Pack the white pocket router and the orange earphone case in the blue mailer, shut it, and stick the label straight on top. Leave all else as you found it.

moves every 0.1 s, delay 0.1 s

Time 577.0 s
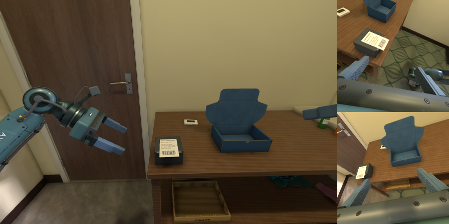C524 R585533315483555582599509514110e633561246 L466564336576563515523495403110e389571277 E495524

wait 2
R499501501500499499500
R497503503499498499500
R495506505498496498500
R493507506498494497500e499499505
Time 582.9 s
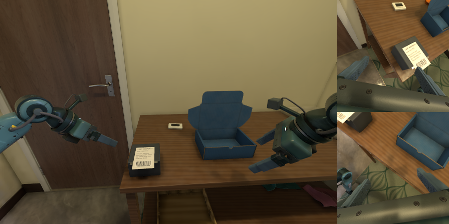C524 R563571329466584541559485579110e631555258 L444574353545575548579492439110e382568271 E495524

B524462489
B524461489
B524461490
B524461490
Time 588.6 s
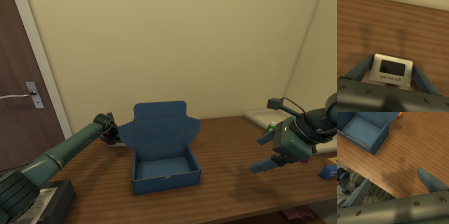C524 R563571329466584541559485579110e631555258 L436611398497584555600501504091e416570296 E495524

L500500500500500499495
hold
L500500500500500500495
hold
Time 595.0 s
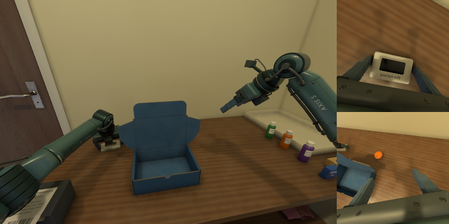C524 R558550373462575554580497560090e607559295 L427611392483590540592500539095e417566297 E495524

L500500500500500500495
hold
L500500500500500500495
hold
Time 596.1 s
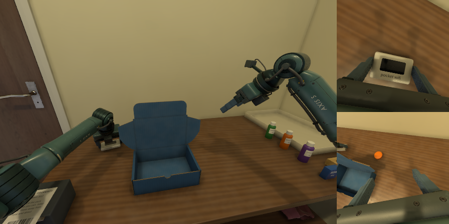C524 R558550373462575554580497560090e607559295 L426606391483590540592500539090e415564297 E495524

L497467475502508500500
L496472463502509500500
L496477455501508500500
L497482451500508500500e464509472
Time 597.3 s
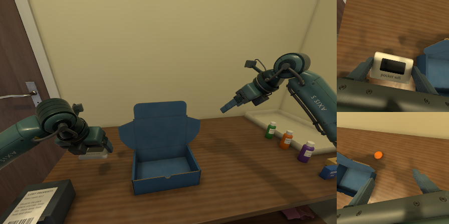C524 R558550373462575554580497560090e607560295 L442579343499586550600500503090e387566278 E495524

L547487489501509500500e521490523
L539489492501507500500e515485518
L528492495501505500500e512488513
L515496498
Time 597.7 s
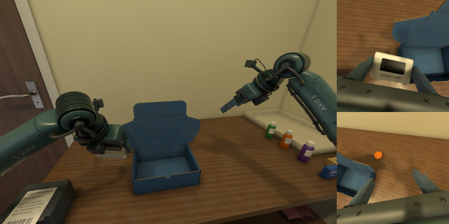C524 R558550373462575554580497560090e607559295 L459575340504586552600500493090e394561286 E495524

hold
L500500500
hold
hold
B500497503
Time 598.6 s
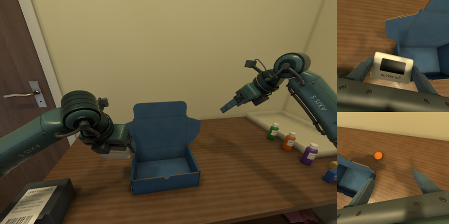C524 R558550373462575554580497560090e607559295 L460574340504586551600500492090e395561286 E495524

B503469529
B504467531
B504465532
B504465532
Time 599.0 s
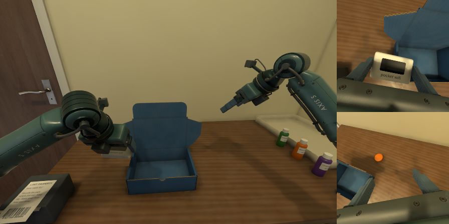C524 R558550373462575554580497560090e607559295 L460574340504586552600500492090e395561286 E495524

B504466532
B504468530
B504471527
B503476523
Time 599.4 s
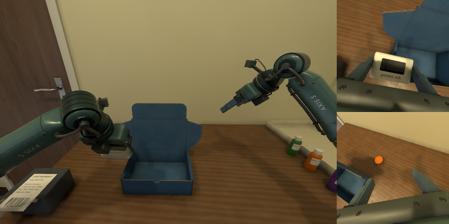C524 R558550373462575554580497560090e607559295 L460574340504586551600500492090e395561286 E495524

B502481518
B501487512
B500493506
hold
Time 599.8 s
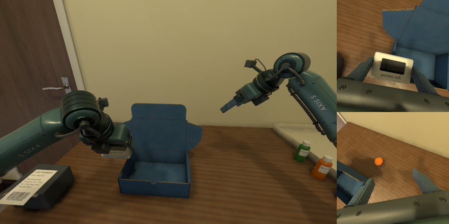C524 R558550373462575554580497560090e607559295 L460574340504586551600500492090e395561286 E495524

hold
hold
hold
hold
E510507
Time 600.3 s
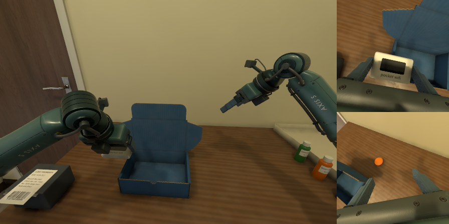C524 R558550373462575554580497560090e607559295 L460574340504586551600500492090e395561286 E495524

E534523
E563542
E582554
E580553
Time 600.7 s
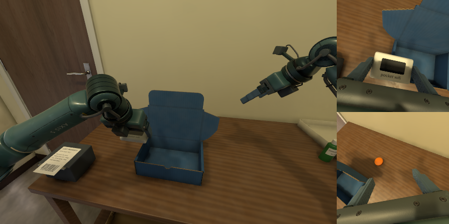C532 R587547358474575561591497542090e619556272 L484571346514586550596500472090e409558307 E506532

E556537
hold
hold
hold
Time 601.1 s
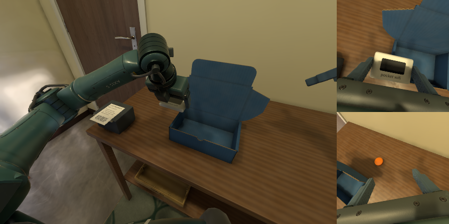C539 R610544340486575565597497524090e625553249 L507568348524586546589500454090e426555324 E517539

hold
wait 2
L512503498
L525506496
L536508495
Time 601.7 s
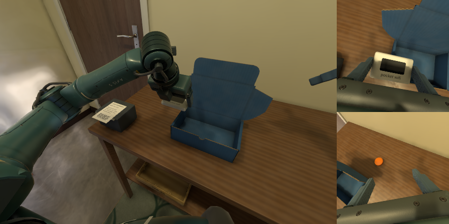C539 R610544340486575565597497524090e626553249 L511569347524586546589500454090e432555325 E518539

L540509495
L543510494
L543510494
L542509494
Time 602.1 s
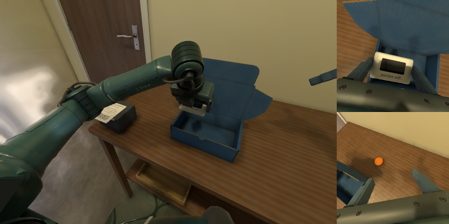C539 R610544340487575565597497524090e625553249 L528573345524586546589500454090e448556327 E518539

L539509494500499499500
L531507495
L522505496500500500500
L511502498
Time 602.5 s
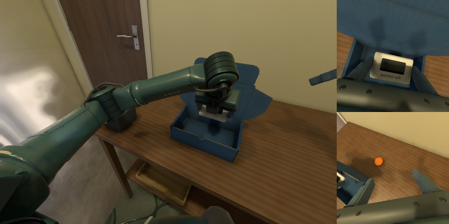C539 R610544340486575565597497524090e625553249 L543577343523586546589500455090e460556325 E518539

hold
L500500500
hold
L500502500
L500514500
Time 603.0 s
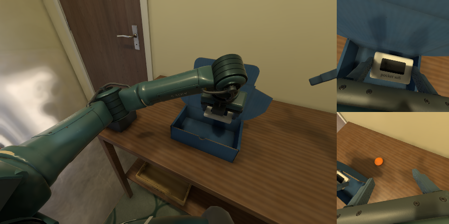C539 R610544340486575565597497524090e625553249 L545577342523586546589500454090e461556325 E518539

L501528500
L501538500
L501539500
L501535500
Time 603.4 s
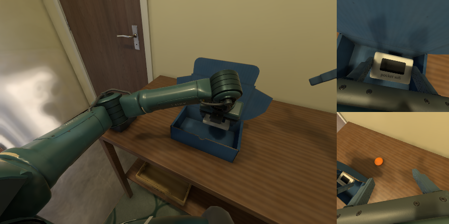C539 R610544340486575565597497524090e625553249 L545590342523586546589500454090e459563324 E518539

L501529501
L501523501
L500518501
L500510500
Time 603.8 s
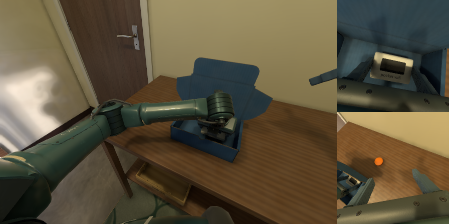C539 R610544340486575565597497524090e625553249 L545602343523586546589500454090e458568322 E518539

L500504500500500500510
L500502500500500500508
L500500500
hold
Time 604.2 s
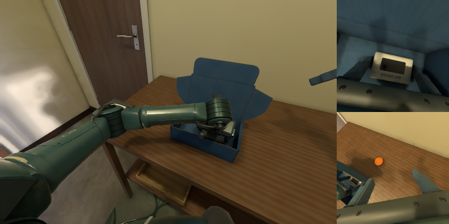C539 R610544340486575565597497524090e625553249 L545604343524586546589500454098e458568322 E518539

hold
hold
R496510510500498500500 L500486499
R491521521500495500500 L500471499
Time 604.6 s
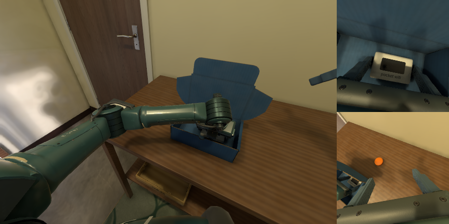C539 R610545341486575565597497525090e625554250 L545601343524586546589500454098e458568323 E518539

R487530529499492500500 L500462498
R485533533499491500500 L498461498500501500495
R483534535499491500500 L494467498499505502500
R482533535500490501500 L487476500499510504500
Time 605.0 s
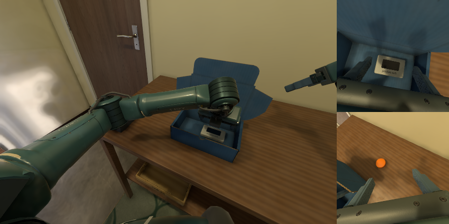C539 R603559355478576561593498537090e619558258 L544586342524586545587501452093e459560325 E518539

R480533534500490501500 L474485501499514505495
R478533532499490500500 L463491501498516505500
R474534528499490500500 L455494500498517505495
R471534524500491500500 L452495498498517505500
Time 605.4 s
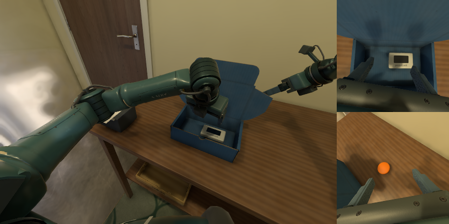C539 R592575369467577555585500552090e610560268 L527581342528589536572506431083e444557326 E518539

R469535518500492500500 L450495496498517506495
R469534513500493500500 L450496495498516506500
R474528508500494500500 L450498494498516506495
R481520505500496500500 L451500493498517506500
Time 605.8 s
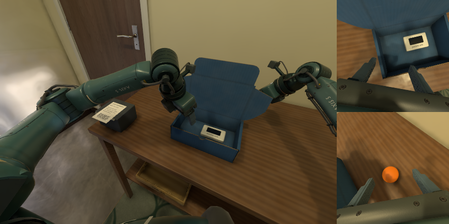C539 R581587374462577552580500560090e603565273 L509579340528592528555509417073e423556323 E518539

R489510502500498500500 L452503493498516506495
L454505493498515505500
L463505494499512504495
L474504495499509503500
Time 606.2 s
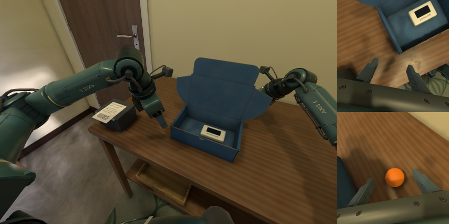C539 R578589375461577551579500561090e602566274 L490581337527594520535510407063e405555314 E518539

L486503498499505502495
hold
L500500500500500501495
hold
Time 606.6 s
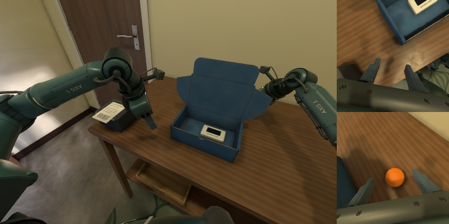C539 R578589375461577551579500561090e602566274 L486581337526595518530510405053e402555313 E518539

L500500500500500500495
hold
L500500500500500500495
hold
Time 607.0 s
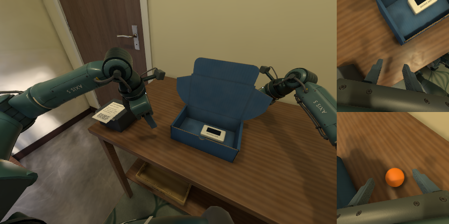C539 R579589375461577551579500561090e602566274 L486581337526595518530510405043e402555313 E518539

L500500500500500500495
hold
R500501500500500500494 L500500500500500500497
R499511502
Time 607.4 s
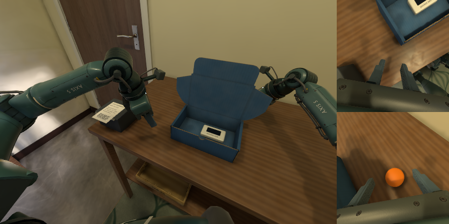C539 R579589375461577551579500561087e602566274 L486581337526595518530510405035e402554313 E518539

R498523504
R496528505
R496525504
R497520504
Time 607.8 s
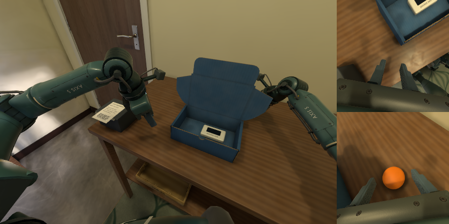C539 R577599377461577551579500561084e599569274 L486581337526595518530510405035e403554313 E518539

R498517504
R498511502
hold
hold
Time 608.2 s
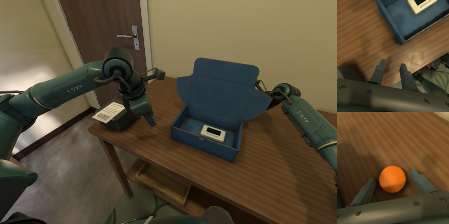C539 R577603378461576551579500561084e598571275 L486581337526595518530510405035e403555313 E518539

R499504500499500500495 L500501501
hold
R499504500499499500495
hold
R499504500499500500495
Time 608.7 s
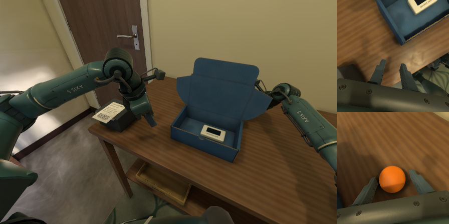C539 R577603378461576551579500561075e597570275 L486581337526595518530510405035e403555313 E518539

hold
R499504500500500500495
hold
R500504500499500500495
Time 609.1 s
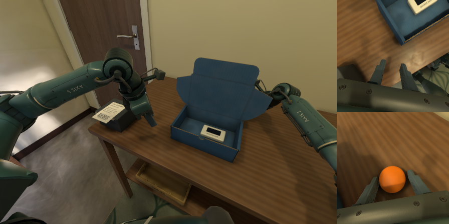C539 R577603378461576551579500561066e598570275 L486581337526595518530510405035e403555313 E518539

hold
R499504499499500500495
hold
R499504499499500500495
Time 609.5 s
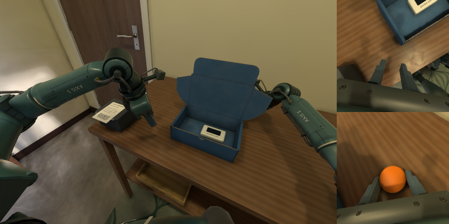C539 R577603378461576551579500561057e597570275 L486581337526595518530510405035e403555313 E518539

hold
R499504500499500500495
R499504500500500500504
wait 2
R499490500
R500474499499499500500
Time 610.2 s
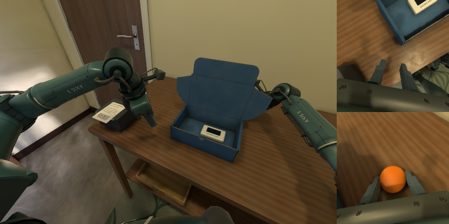C539 R577603378461576551579500561057e598570275 L486581337526595518530510405035e403555313 E518539

R504458494499497500500e505485504
R508452488499495499500
R509450483499494499500
R509449480500494500500
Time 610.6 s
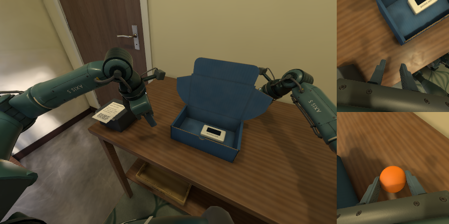C539 R579586374459577548576500565057e602563275 L486581337526595518530510405035e403555313 E518539

R509450476500495500500
R508452474499495499500
R506453471499495499500
R504454469499495500500
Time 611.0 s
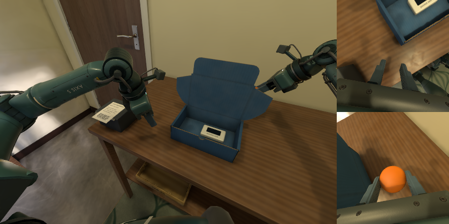C539 R582565364457578545571499571057e608555271 L486581337526595518530510405035e403555313 E518539

R501456466499495500500
R498459463499494500500
R494463460499494499500
R489467458499494499500e514487486
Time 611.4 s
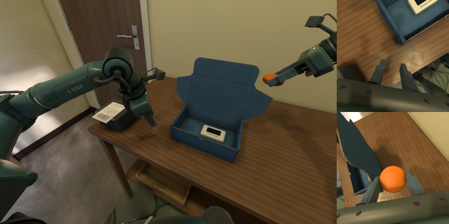C539 R583547349454579541565499576057e614550267 L486581337526595518530510405035e403555313 E518539

R481474456499494499500e517488480
R473483456499493500500e516490480
R464497462498493500500
R457509471498494500500 L500500500
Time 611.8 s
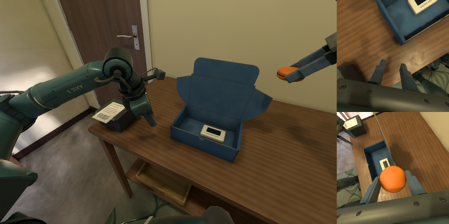C539 R572538328452580535557499582057e620546260 L486581337526595518530510405035e403555313 E518539

R453521483499495500500
R453528493499496500500
R454532503499497500500
R456533511500497500500
